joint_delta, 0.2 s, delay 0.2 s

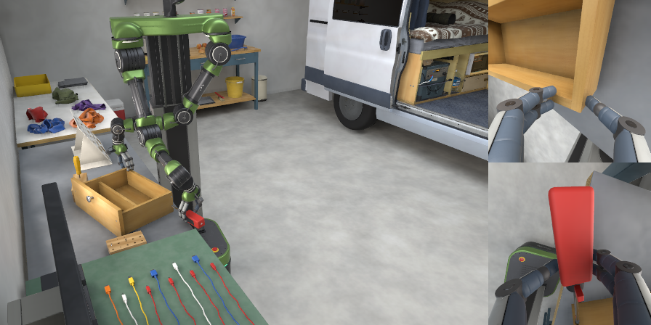R joints -12 18 65 32 -94 76, 532 -80 36, 1 -12 -99, 44 -89 11, 34, tips 0 -21 141, 12 30 148, -12 30 148. L joints -96 27 64 9 -84 121, 70 -308 109, 45 19 -88, -78 -39 -48, 43, tips 0 31 146, 12 -28 147, -12 -30 145. Torso joints 707. Base. Camera 2063 -385 1045, -84 32 -43, 36 93 -1

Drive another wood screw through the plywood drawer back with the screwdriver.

R499482522491490509485t500537479i500459481m500459481 L512487502512514487485t500471490i500500500m500535492 B500500500
